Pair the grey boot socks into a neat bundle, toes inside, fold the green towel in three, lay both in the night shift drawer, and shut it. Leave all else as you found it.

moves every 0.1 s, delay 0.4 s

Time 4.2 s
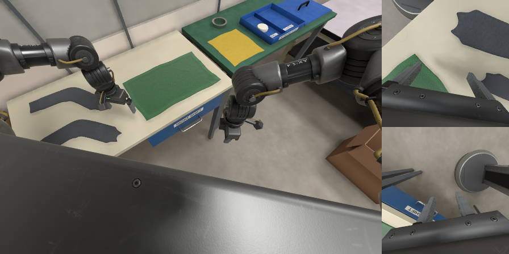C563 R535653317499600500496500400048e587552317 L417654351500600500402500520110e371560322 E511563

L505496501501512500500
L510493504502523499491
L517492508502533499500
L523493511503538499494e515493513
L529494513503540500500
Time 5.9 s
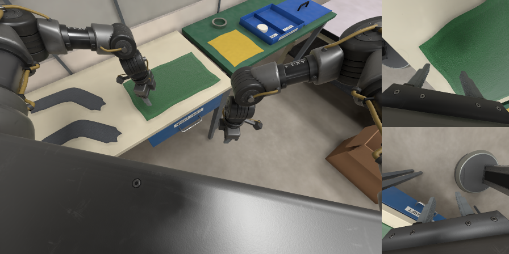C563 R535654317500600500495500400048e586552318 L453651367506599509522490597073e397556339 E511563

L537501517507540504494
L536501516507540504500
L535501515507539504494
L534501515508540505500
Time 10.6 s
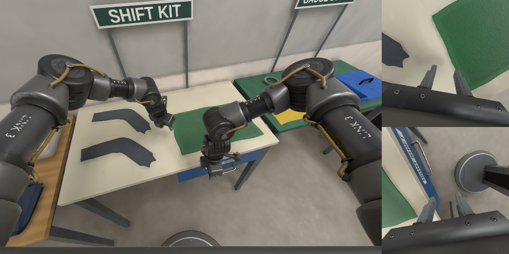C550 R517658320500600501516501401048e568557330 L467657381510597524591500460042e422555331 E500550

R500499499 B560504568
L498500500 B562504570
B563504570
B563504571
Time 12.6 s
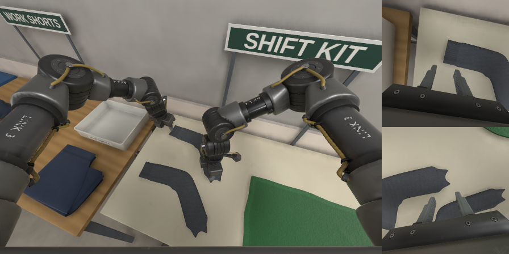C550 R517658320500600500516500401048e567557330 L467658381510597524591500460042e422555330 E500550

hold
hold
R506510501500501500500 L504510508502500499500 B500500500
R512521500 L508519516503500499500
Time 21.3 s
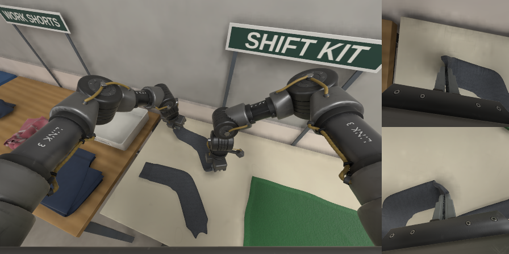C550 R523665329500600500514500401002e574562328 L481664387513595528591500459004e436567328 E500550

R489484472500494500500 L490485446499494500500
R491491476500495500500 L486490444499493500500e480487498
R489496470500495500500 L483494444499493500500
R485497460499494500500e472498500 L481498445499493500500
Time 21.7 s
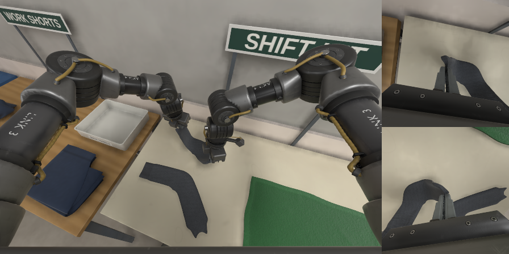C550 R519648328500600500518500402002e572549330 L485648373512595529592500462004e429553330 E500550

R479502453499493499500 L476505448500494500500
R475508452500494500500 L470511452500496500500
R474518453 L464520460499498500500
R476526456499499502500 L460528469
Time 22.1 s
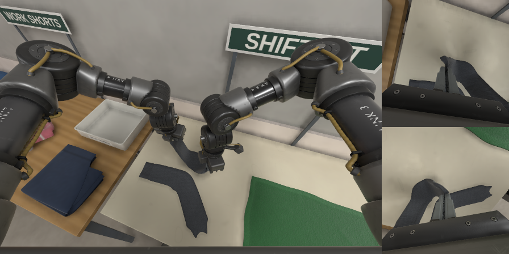C550 R514644316500600500525500403002e567546330 L479644351509595530596500470004e421547330 E500550

R484533458498500503500 L459534480e463526489
R493537459498500504500 L460537489
R501536464 L465536497
R506533471 L471534502
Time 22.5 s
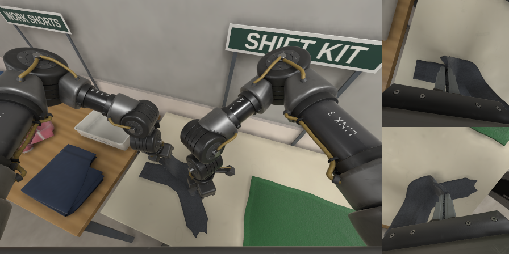C550 R505649297500600500532500405002e550550330 L467649333508595530597500475004e413550329 E500550

R506528478500500501500 L478529504
R505522484500500501514e497523493 L484522504500500500512
R504512492e497510496 L492512503
R502504497e498502499 L498504501
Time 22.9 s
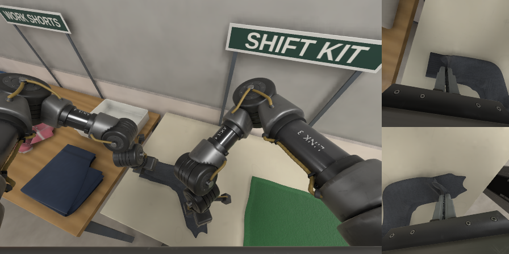C550 R502663280496600498532500405002e540567326 L451663329508595530597500475004e396561323 E500550

R501500500
R501500498500500500528 L499499500500500500528
R504497489 L489497503
R507494480500500500540 L478493507499500500535
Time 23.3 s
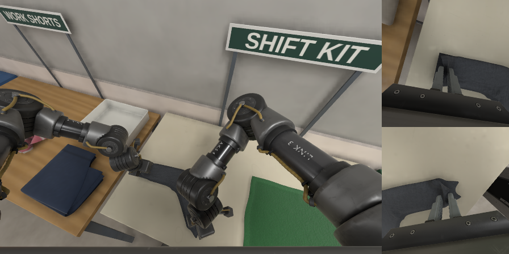C550 R504671275495600499531500405016e538577323 L446671331508595530597500475016e388568318 E500550

R506489481502500502528 L472484515494501502500
R502485488505500505500 L472475524489502504500
R500485496506500507500 L477473533485503505500e506462508
R499487500507500508500 L482476538484504505500
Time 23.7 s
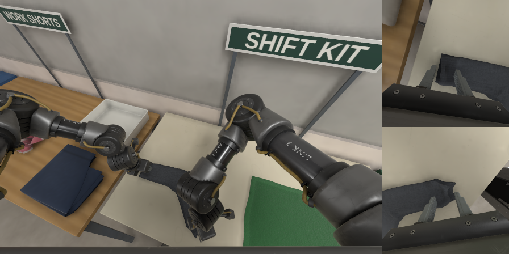C550 R505670272495600498531500405051e536577323 L442670331508595530597500475051e386568317 E500550

R499490503506500508500 L486480538485503504500
R497493504505500506500 L489484532488502503500
R498497503503500503500 L493491518493501502500
L497496507
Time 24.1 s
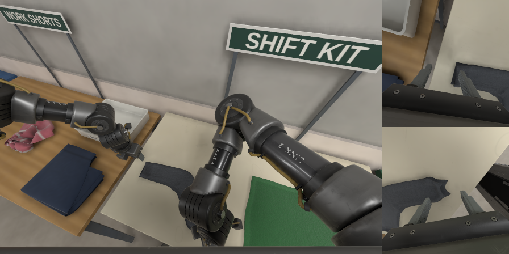C550 R506664268487599505531509405072e529575321 L432661342504599514596500472065e383556316 E500550

hold
hold
R500500500
R500505501500499500500
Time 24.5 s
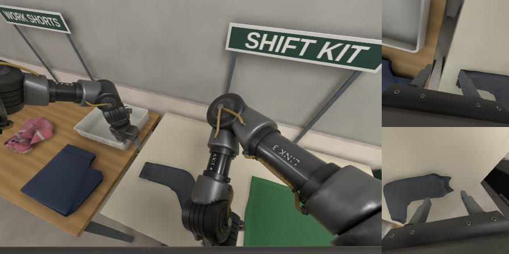C550 R505662269480597511530517406072e523573319 L428656353500600499595500469065e390550320 E500550

R502515504500498500500
R504523505500497500500
R504525505 L501500500
R503522503
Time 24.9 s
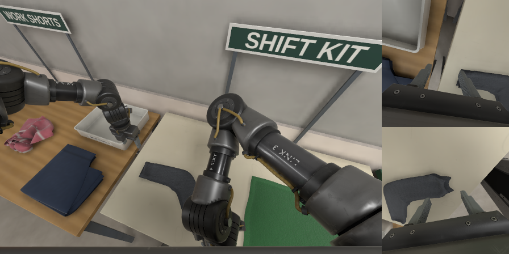C550 R505662269480597511530517406072e523574319 L428655353500600500595500469065e390550321 E500550

R501517501
R500511501500500501490
R499505503e516509498
R498502506501500500484e512506500
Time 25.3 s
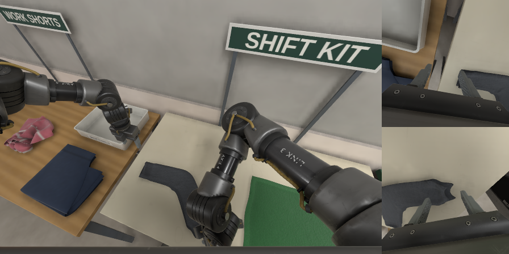C550 R506671271480597510533517407072e534582321 L428656353500600500595500469065e390550320 E500550

R498502507e508504500
R498502507501500500491e505501501
R497502507e505500502
R496502507501500501490e506499502
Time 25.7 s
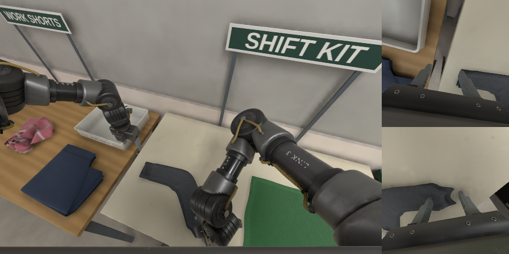C550 R506675272480597510533517407055e542588321 L428656353500600500595500469065e390550321 E500550

R496502507
R498502507500500501490
R497502508
R498502508501500500490
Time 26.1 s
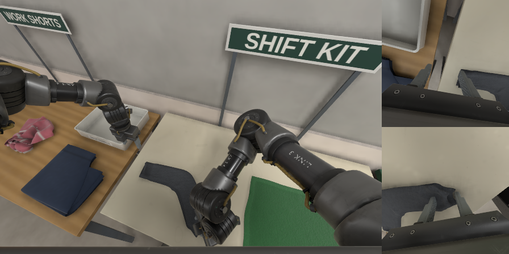C550 R505676274480597510533517407038e545589321 L428656353500600500595500469065e390550321 E500550

R497502507
R497502507501500500492
R497503508
R499502505
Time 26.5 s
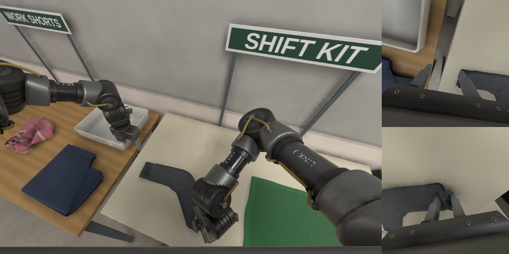C550 R504676277479597510533516407019e548589322 L428656353500600500595500469065e390550321 E500550

R499502502500500500495
hold
R500502500
hold
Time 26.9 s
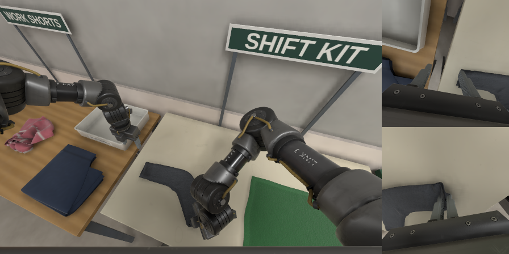C550 R504676279480597510533517407008e549588322 L428656353500600500595500469065e390550321 E500550

hold
hold
hold
R500502500500500500500
hold
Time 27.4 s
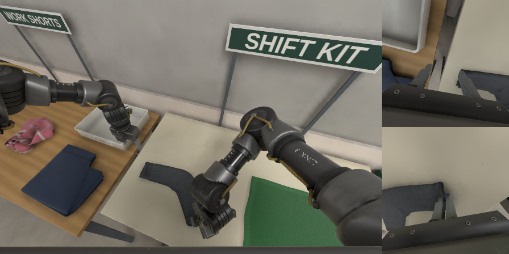C550 R503676279480597511533517407005e549588322 L428656353500600500595500469065e390550321 E500550

R497492504500498500500
R493478509501495500500
R487466516502490500500
R482459521503487500500
R478458526504484500500
R474461530504482500500
R472469535504480500500e503463505
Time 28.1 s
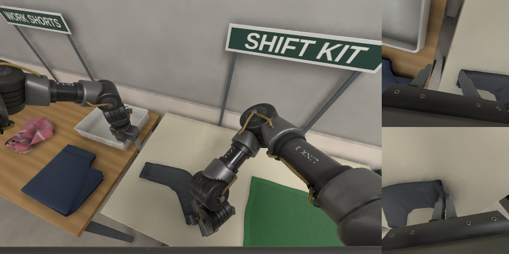C550 R502672281479597511536518408005e548584323 L428656353500600500595500469065e390550321 E500550

R469476539505478500500e504471504
R467488541506477500500
R466500541507476500500
R468513540507477500500
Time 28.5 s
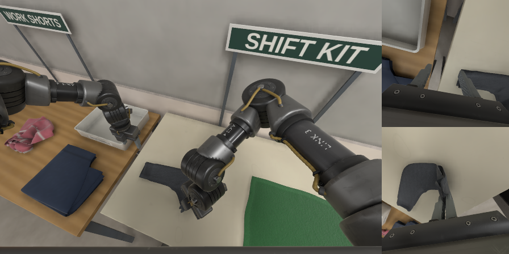C550 R494656291477597511555522419005e546566328 L428656353500600500595500469065e390550321 E500550

R470522538506478500500
R474530533506481500500
R479533527505484500500e484518494
R484531519504488500500
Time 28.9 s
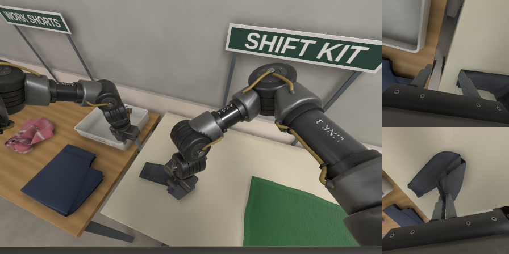C550 R480650308475596510578527443005e546559329 L428656353500600500595500469065e390550321 E500550

R489526514503492500515
R494518507502495500500
hold
R500501500
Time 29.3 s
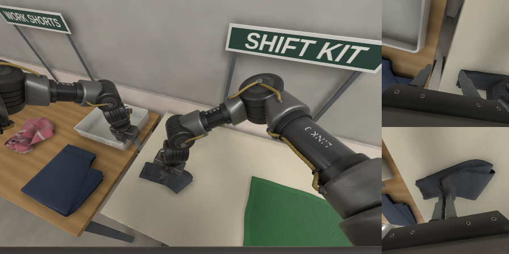C550 R469661322472596510590530468005e541565327 L428656353500600500595500469065e390550320 E500550

hold
hold
hold
hold
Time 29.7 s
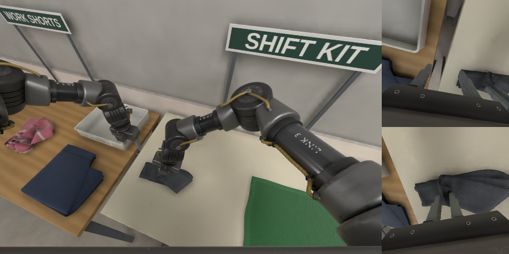C550 R466668326471595510592530476020e538570325 L428656353500600500595500469065e390550321 E500550

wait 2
R489495502500500500526
R480489505500500500520 L502500499
R487477505500497498500 L512498493501500502500
R507468505501494496500 L524495487501499504500
